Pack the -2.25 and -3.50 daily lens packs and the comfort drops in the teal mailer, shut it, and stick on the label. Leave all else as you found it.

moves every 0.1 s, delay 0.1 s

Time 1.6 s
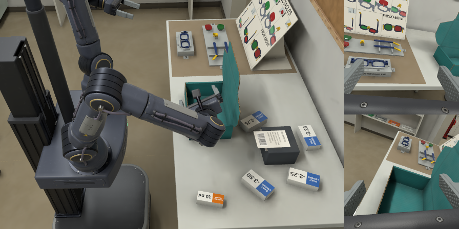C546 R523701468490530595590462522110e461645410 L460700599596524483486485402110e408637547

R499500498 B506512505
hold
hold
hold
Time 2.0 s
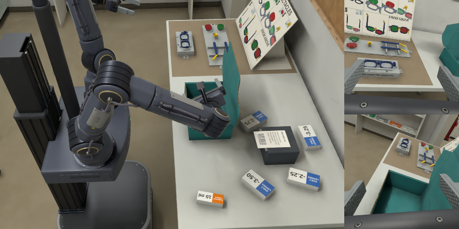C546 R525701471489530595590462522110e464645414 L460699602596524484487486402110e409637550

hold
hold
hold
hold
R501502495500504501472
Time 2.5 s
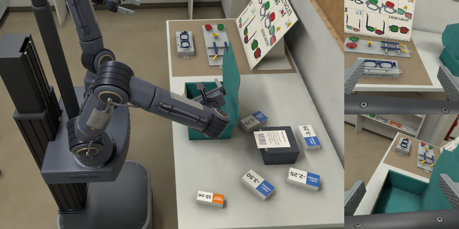C546 R525702471489530595590462522110e464645414 L461700603596524484487486402110e409637550

R503506490500509503500
R505509484500513505500
R508509479499516505500
R511508475499518505500
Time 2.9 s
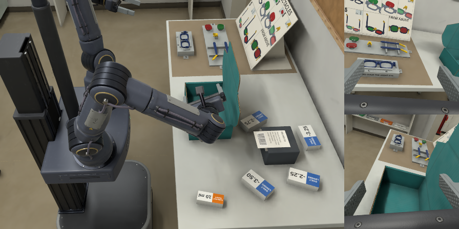C546 R528705465505530595595468505100e460644411 L461699602596524484487486402110e409637550

R515507471499518504500
R521505467499518502500
R526503464498519501500
R530503462498519501500
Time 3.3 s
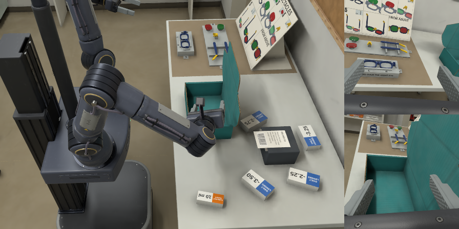C546 R537708451530532590594472479082e456643409 L461699602596524484487486402110e409637550

R531504462498518501500
R532507464499518501500
R532511465499519501500
R530514469499519502500
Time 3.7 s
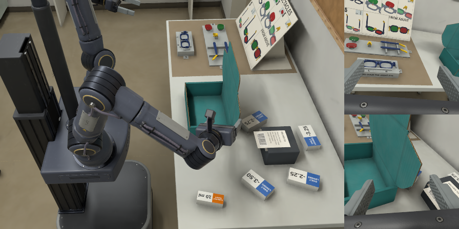C546 R549710437549534580587473458082e459645407 L461699602596524484487486402110e409637550

R527517472499519503500
R525520476499519503500
R524522478500518504500
R523524480500518505500e516506506
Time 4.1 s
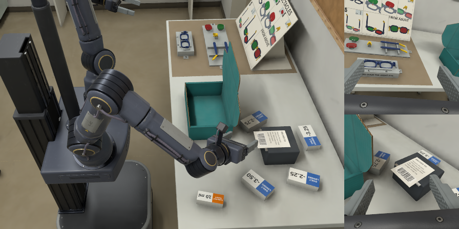C546 R561718425568538563573476436082e465647408 L461699602596524484487486402110e409637550

R522524482500518505500
R521524483500519505500
R520523485501518505500
R519522487501518506500
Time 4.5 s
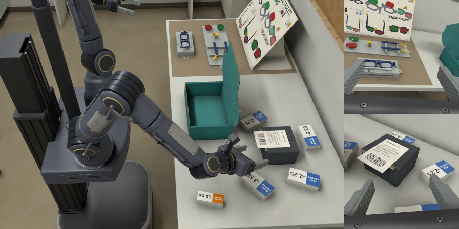C546 R571729417579543543554482418082e472650410 L461699602596524484487486402110e409637550

R519520487501518506500
R519518488501518506500
R518516490501517506500
R517513491502517507500
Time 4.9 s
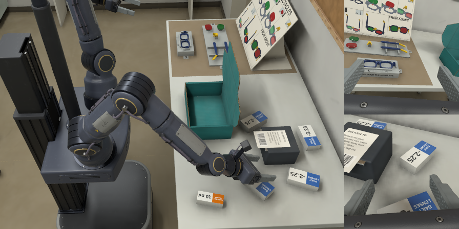C546 R581739411584551520530488405082e478653414 L461699602596524484487486402110e409637550

R517510492502518507500
R517505494502517507500
R517502496502516507500
R514500497502513506500
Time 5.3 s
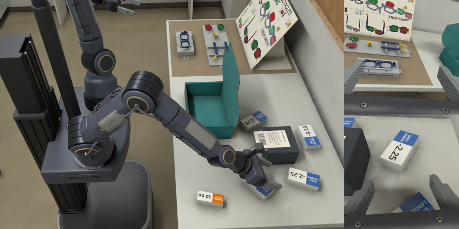C546 R588742408581559503509493401082e482656416 L461700603596524484487486402110e409637550

R511495497502510504500e498512461
R513486495502512504500e500514466
R517483498503515506500
R521482503504516508500
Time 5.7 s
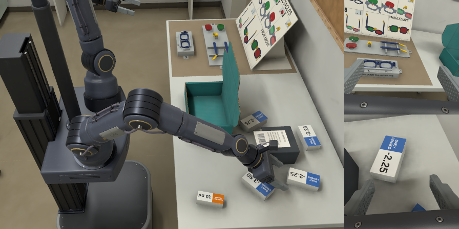C546 R594739407575565490490496401082e483662404 L461699602596524484487486402110e409637550

R525481504504515508500
R531485504503513507500
R534494504503511506500
R528506502
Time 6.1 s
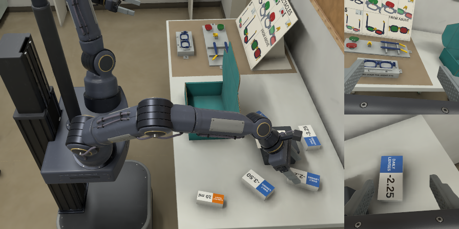C546 R606733409564574479470500405082e495673409 L461699602596524484487486402110e409637550

R520514499500503501500
R510510498
R504503500500500499500
R500498499
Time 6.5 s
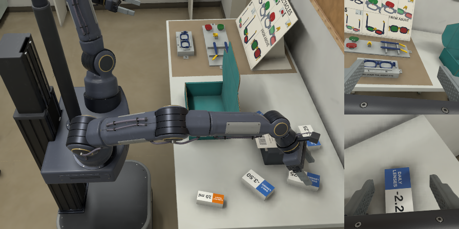C546 R614737409561576477465500406082e501681412 L461699602596524484487486402110e409637550

hold
hold
hold
hold
R498498500
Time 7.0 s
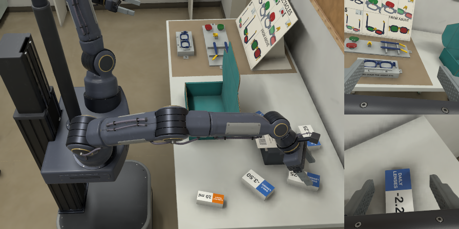C546 R614737409562576478466500406082e501681412 L461699602596524484487486402110e409637550

hold
hold
hold
R502507499
R504515499
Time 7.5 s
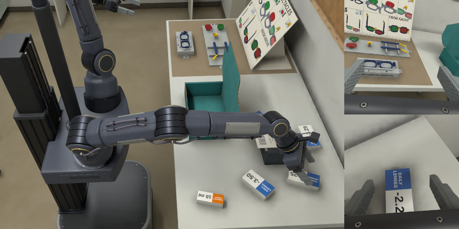C546 R614737409562575478466500406082e501681412 L461699602596524484487486402110e409637550

R506521499
R507522498
R507521497
R506517497500499500460
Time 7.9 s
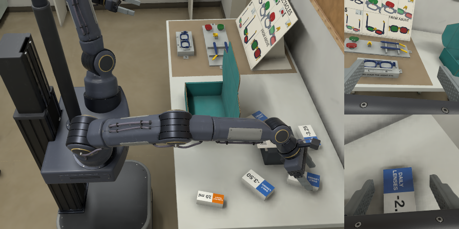C546 R617747408561576478466500406082e504688413 L461700602596524484487486402110e409637550

R504512498500499500460
R502506498500500499460
R500502499500500499463
hold
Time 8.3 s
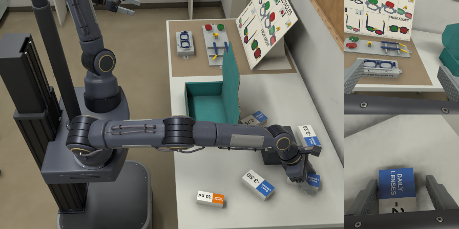C546 R619751407562575478466500406056e506692413 L461699602596524484487486402110e409637550

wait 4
R499499500500500500490
hold
hold
R499487500
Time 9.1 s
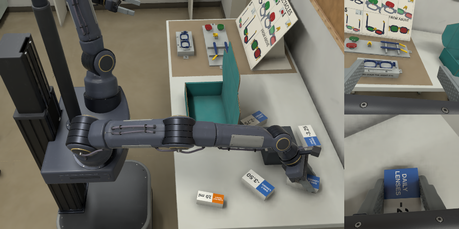C546 R619752407562575478466500406049e506692413 L461699602596524484487486402110e409637550

R496474500
R486465502
R474464504500499500500
R463472507500497500500
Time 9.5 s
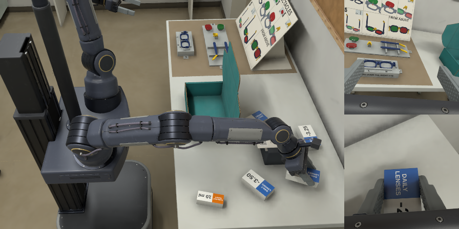C546 R611737409563575479468500405049e500680411 L461699602596524484487486402110e409637550

R453481509500497501500e465451491
R449489510500497501500
R448491512500497501500
R447493514500496501500
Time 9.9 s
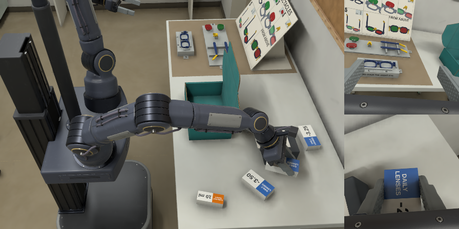C546 R592733413563575481472500404049e484660407 L461699602596524484487486402110e409637550

R449493515500496501500
R448494516500496501500
R449494519500495500500
R450494522500495500500
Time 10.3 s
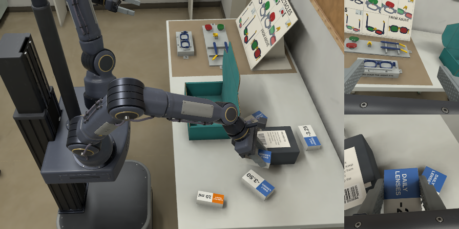C546 R571730420565575485478499402049e467649407 L461700602596524484487486402110e409637550

R452495525500495501500
R456496530500494501500
R459496536500494501500
R466496542500494501500
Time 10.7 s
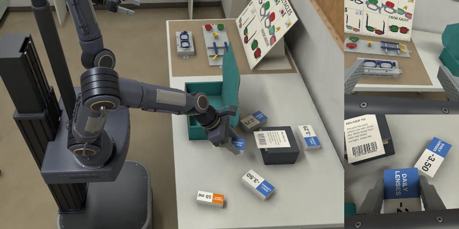C546 R551728433565575490486499401049e454642408 L461699602596524484487486402110e409637550

R472497546500494500500
R479498550500494500500
R485498552501495500500
R490498553501495500500
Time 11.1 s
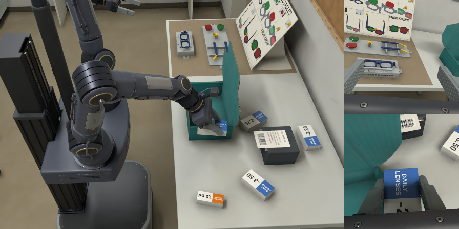C546 R542727454566575496494499400049e454641412 L461699602596524484487486402110e409637550

R494498555500495500500
R498499555500495500500
R502500553501496500500
R506500553501496500500
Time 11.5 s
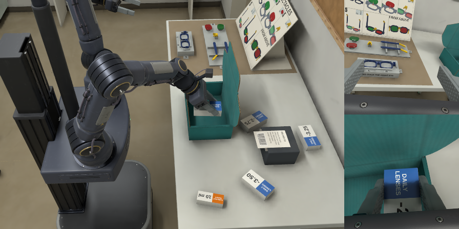C546 R541727478566575500501499400049e464643422 L461700603596524484487486402110e409637550

R510501550501497500500
R513504538500498500500
R512507525500498500500
R507505511
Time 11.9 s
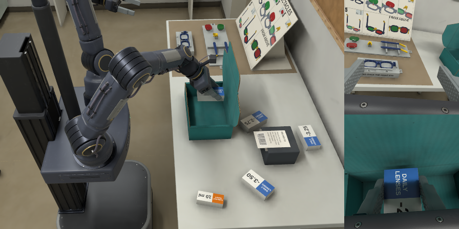C546 R546729495565576502505499400049e474648433 L461700603596524484487486402110e409637550

R502501502
hold
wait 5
R499499498
hold
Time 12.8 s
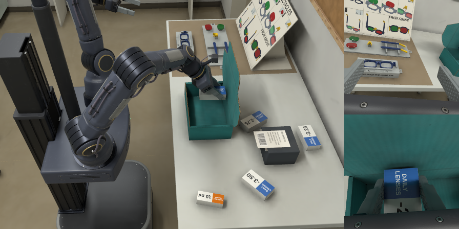C546 R547729496565576503505500400049e475648434 L461700603596524484487486402110e409637550

hold
hold
R499508499
R499518499
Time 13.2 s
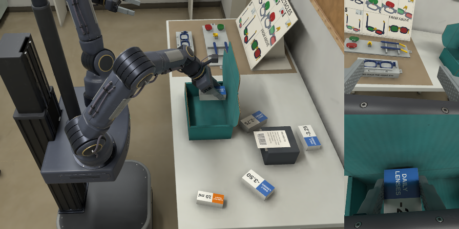C546 R547730496565576503505500400049e475648434 L461700603596524484487486402110e409637550

R499529499
R499535499
R499533500501501499500
R499528500
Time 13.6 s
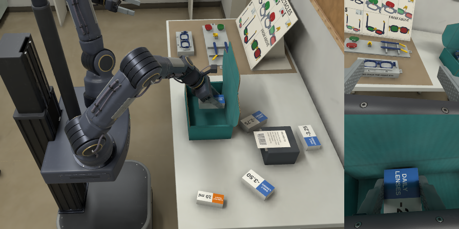C546 R547744496566575503504500400049e480652439 L461700603596524484487486402110e409637550

R499520499500500500500
R499513499500499500510
R499505499500500500508
hold
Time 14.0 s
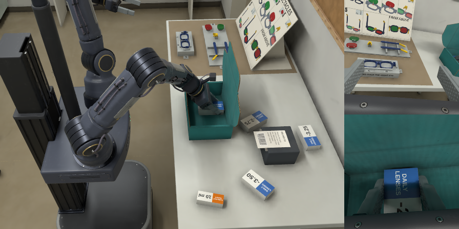C546 R547751496566575503504500400058e483655442 L461700603596524484487486402110e409637550

R499499499
hold
hold
hold
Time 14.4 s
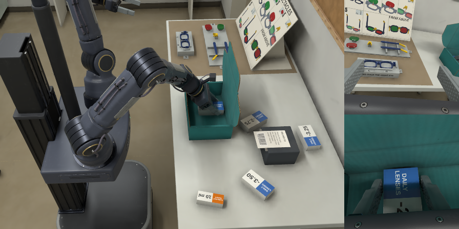C546 R547751496566575503504500400057e483655442 L461700603596524484487486402110e409637550

hold
R499490499
R498480498
R495467497
R492458493500501500500
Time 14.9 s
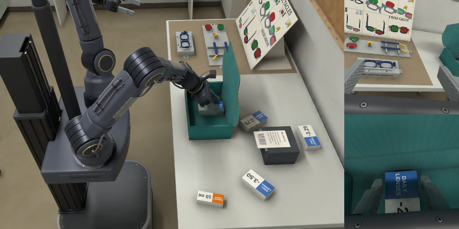C546 R546740495566575503504500400057e479651438 L461700603596524484487485402110e409637550

R491459478500504500500
R492468463500507501525
R494478451499512501500
R496489445499515501500
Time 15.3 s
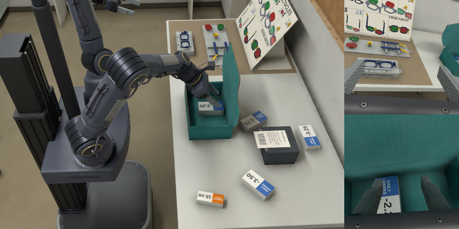C546 R543729482565576496494500400060e469645427 L461700603596524484487486402110e410637551

R498496442499516501500
R499501441499517501500
R501504441499518500500
R503505441499518499500
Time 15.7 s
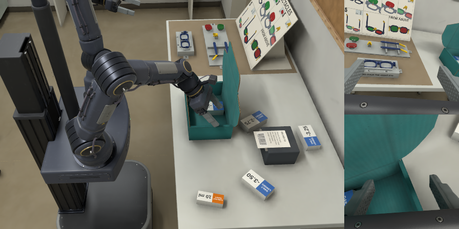C546 R543729457561576479469499405082e462643420 L461700603596524484487486402110e409637551

R506506442499518499500
R509507443499518499500
R516506448499516498500
R522504449498515498500
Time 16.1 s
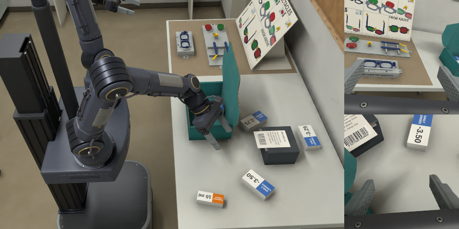C546 R547732432555575463446498416082e463644416 L461699603596524484487486402110e409637551

R528501453498514497500
R532499457499512497500
R537500461499510497500
R539503468499508497500
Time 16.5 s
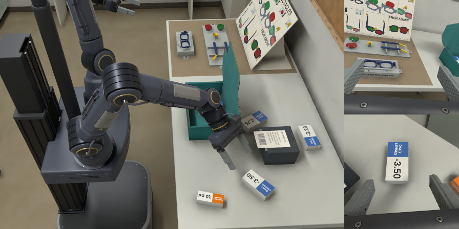C546 R562732413549572451431499428082e471648416 L461699602596524484487486402110e409637550

R532510478499505498500
R521515489500502499500
R510511496
R502503499500500499500
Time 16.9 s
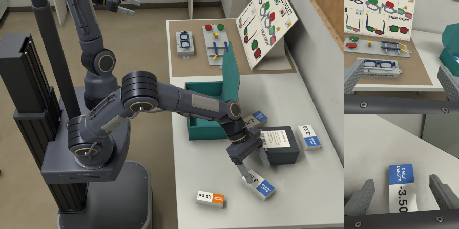C546 R572738407548571449427499432082e480654416 L461700602596524484487486402110e409637550

hold
hold
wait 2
R499499501
hold
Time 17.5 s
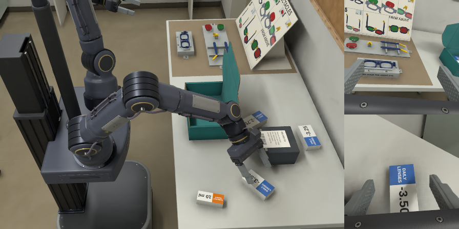C546 R572737407548571449427500432082e480654416 L461700602596524484487486402110e409637550

hold
hold
R501507498
R503515495
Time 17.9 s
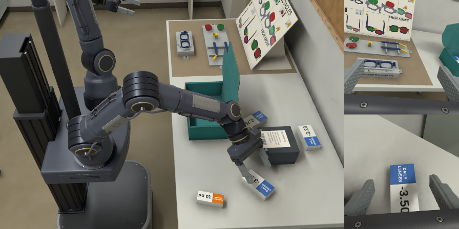C546 R572739407548571449427500432082e481655417 L461699602596524484487486402110e409637550

R504520493
R505522492
R505521493
R504518494500500499460
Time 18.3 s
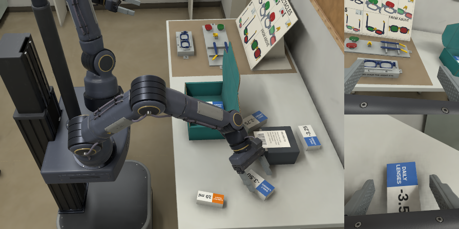C546 R575748404548571448427500432082e486659417 L461700602596524484487486402110e409637550

R503512496
R501506497
hold
hold
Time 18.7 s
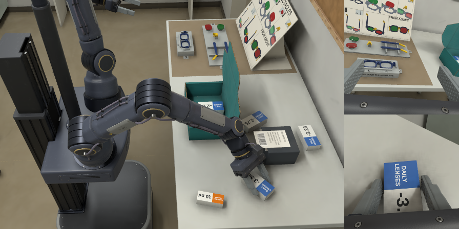C546 R576752403549571448427500432049e488661417 L461699602596524484487486402110e409637550

hold
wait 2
R499488500500500500490
R497475502
R487467509500498500500
